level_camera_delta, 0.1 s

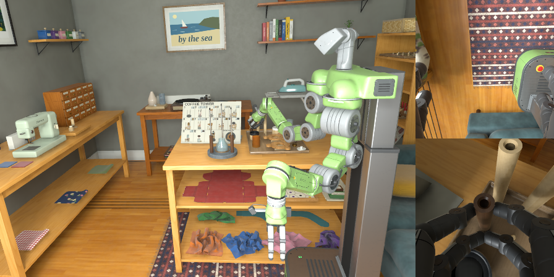R 293 597 2119, -30 73 61, 90 0 44, 14, tips 18 -15 147, 18 15 147, -18 5 143, -18 -6 144. L 197 671 892, -1 100 0, 14 0 99, 126, tips 18 74 147, 18 -74 147, -18 -74 147, -18 74 147. Base. Camera 685, -2 31 95, 100 5 0

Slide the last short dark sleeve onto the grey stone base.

R500492500500500500487t500517493i500477490m500488494r500513494 L500500500
